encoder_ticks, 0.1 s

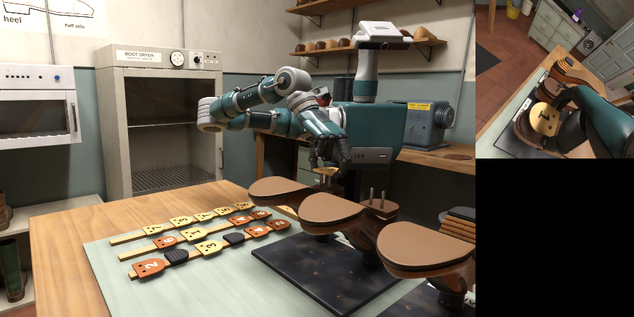R joints 118 82 -93 128 102 -70 12, 413 -206 1023, 1 2 -100, 79 61 2, 54, tips 16 9 124, 23 79 126, 6 79 126, -10 42 57, -22 41 52. Torso joints 586. Base. Camera 1098 -396 1208, -97 -3 -23, -3 100 1
3389,2977,995,3503,3206,1257,2184,54,16,9,124,23,79,126,6,79,126,-10,42,57,-22,41,52,586,0,0,2048

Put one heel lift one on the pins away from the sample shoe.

3389,2978,995,3503,3206,1257,2184,39,16,16,124,23,76,125,6,75,125,-10,41,60,-22,40,54,586,0,0,2048
